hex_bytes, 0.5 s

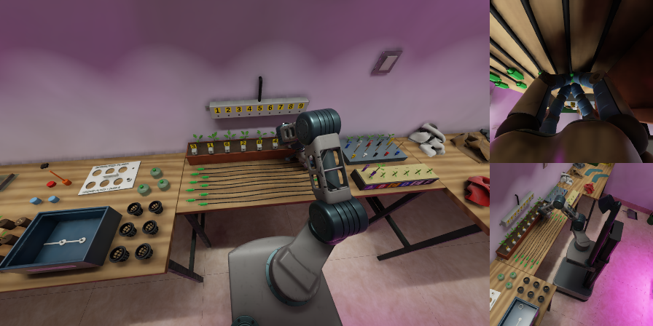R 382 696 591, 62 78 6, 47 -44 76, 4, tips 0 -13 160, 18 0 160, 0 10 159, -12 0 158. Base. Head -8 50. Camera 725, 0 77 64, 100 0 0

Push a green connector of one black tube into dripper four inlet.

800800800800800800FFF8009A868D5BE8005888005B6590A4C800594800800800800800
